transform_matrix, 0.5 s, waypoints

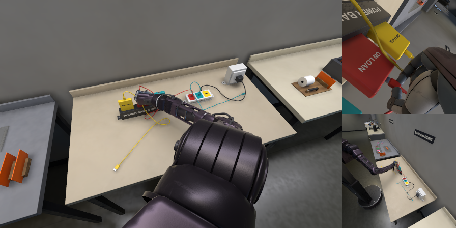R 489 -493 146, 77 -62 -13, 62 78 -9, 0, tips 15 30 90, 16 47 91, 5 38 53, -8 36 47, -18 35 43. Base. Head -61 53. Camera 85 -68 717, 29 -53 -80, -88 -48 0
matrix: -0.158 0.618 0.770 0.489 0.011 0.781 -0.625 -0.493 -0.987 -0.090 -0.130 0.146; gripper: 0.000; thumb: 0.015 0.030 0.090; index: 0.016 0.047 0.091; middle: 0.005 0.038 0.053; ring: -0.008 0.036 0.047; little: -0.018 0.035 0.043
base: 0.000 0.000 0.000
head: -1.071 0.921

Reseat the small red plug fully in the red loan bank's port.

matrix: -0.114 0.621 0.776 0.488 0.060 0.784 -0.618 -0.494 -0.992 -0.024 -0.127 0.141; thumb: 0.018 0.053 0.076; index: 0.023 0.023 0.068; ring: -0.009 0.036 0.047; little: -0.018 0.034 0.043
head: -1.068 0.921
